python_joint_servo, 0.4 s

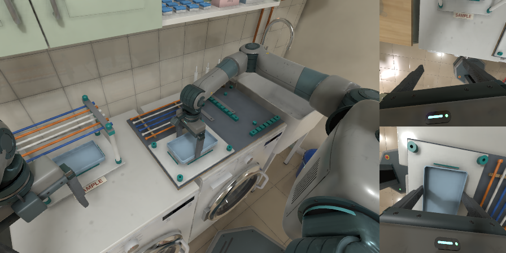R joints 86 27 -97 111 -97 83 12, 533 -75 54, 0 0 -100, 96 -29 0, 119. L joints 115 67 -101 107 -78 98 -140, 532 436 264, 0 0 -100, 0 -100 0, 128. Torso joints 727. Base. Camera 232 421 736, 37 -61 -70, -81 -58 7
right.servo_j([1.500, 0.475, -1.697, 1.939, -1.690, 1.444, 0.203])
right.gripper.move(0.119)
left.servo_j([2.000, 1.169, -1.762, 1.862, -1.353, 1.718, -2.446])
left.gripper.move(0.128)
torso.move(0.727)
base.move(0.000, 0.000, 0.000)

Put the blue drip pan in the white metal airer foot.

right.servo_j([1.496, 0.466, -1.708, 1.932, -1.702, 1.430, 0.221])
right.gripper.move(0.117)
left.servo_j([2.000, 1.169, -1.761, 1.862, -1.353, 1.718, -2.448])
